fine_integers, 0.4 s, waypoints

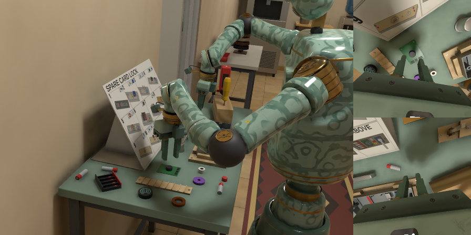R 443 -179 88, 10 0 -99, 1 -100 0, 20. L 455 229 57, 0 0 -100, -70 -71 0, 32. Base. Camera 209 1251 613, 21 -90 -37, -96 -26 8
44284,-17886,8821,31357,114,1586,1981,45517,22923,5736,-29071,11881,-36,3200,0,0,0

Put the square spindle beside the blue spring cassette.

53179,-31616,8877,31364,138,184,1981,45523,22918,5736,-29067,11878,-28,3200,1,14,0
